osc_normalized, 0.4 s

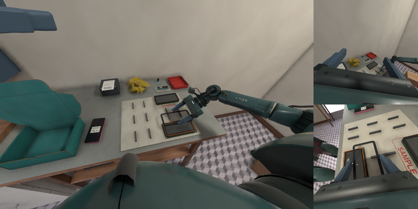R 431 -205 52, 1 80 -61, 100 -1 0, 81. L 354 135 482, 78 -62 -14, -63 -75 -20, 110. Base. Head -13 45. Camera 109 -19 489, 69 -16 -70, -23 -97 0

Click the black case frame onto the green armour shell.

[-0.239, 0.001, -0.058, 0.013, 0.009, -0.001, -0.43, 0.000, 0.000, 0.000, 0.000, 0.000, 0.000, -1.00, 0.000, 0.000, 0.000, 0.000, 0.000]
